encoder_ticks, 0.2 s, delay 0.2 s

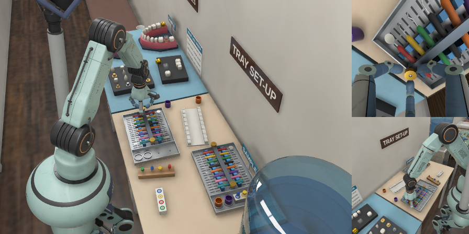R joints -55 30 114 -12 32 -137, 234 377 38, -1 1 -100, -93 -38 0, 34, tips 0 -25 132, 22 12 132, -21 12 132. Torso joints 272. Base. Camera 212 -934 1168, 10 73 -67, 99 -16 -2
1417,2390,3343,1917,2412,488,34,0,-25,132,22,12,132,-21,12,132,272,0,0,2048

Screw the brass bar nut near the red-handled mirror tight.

1418,2389,3345,1919,2407,126,33,0,-25,132,21,12,131,-21,12,131,272,0,0,2048
